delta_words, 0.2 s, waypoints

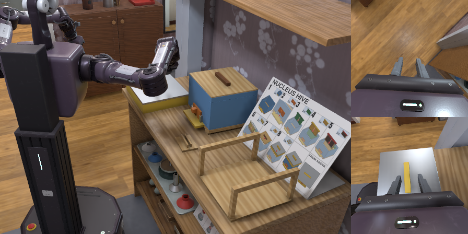R -65 755 1621, -27 75 61, 92 0 40, 44. L -560 804 2002, 17 92 36, 91 0 -42, 34. Base. Camera 900, 1 53 85, 100 -1 0

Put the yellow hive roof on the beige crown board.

R left 20 down 18 away 13 tipaway 0 L right 0 tipaway 1 B500500500
